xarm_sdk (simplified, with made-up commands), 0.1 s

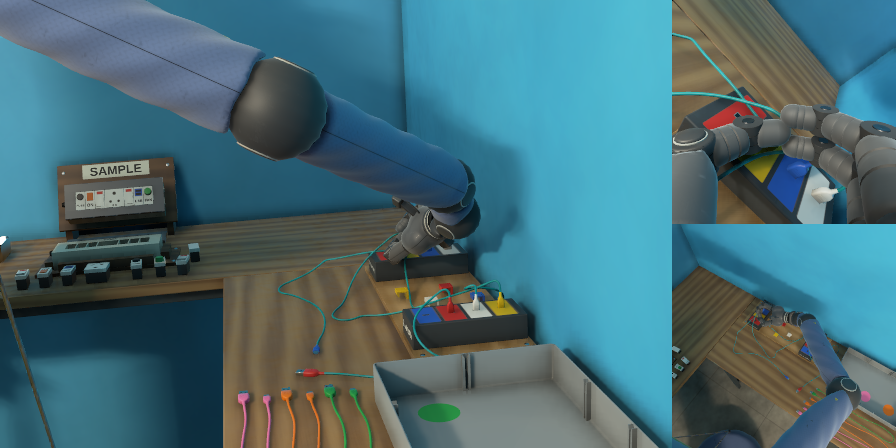R 867 125 84, -5 94 -35, 76 26 59, 0, tips 0 -6 158, 15 6 160, -15 9 161. Base. Camera 340 -1481 537, 23 94 -24, 97 -25 -6
arm.set_servo_cartesian([867.0, 125.1, 83.9, 120.5, -46.5, 159.9])
arm.set_gripper_position(0)
arm.move_thumb(0.0, -5.7, 157.6)
arm.move_index(15.2, 6.3, 160.2)
arm.move_middle(-15.2, 9.3, 160.6)
base.move(0.0, 0.0, 0.0)

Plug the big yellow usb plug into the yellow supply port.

arm.set_servo_cartesian([863.7, 124.5, 64.1, 121.9, -47.8, 158.8])
arm.move_thumb(0.0, 1.9, 150.7)
arm.move_index(15.2, -5.6, 154.3)
arm.move_middle(-15.2, -5.6, 154.1)
base.move(0.1, 0.0, 0.0)
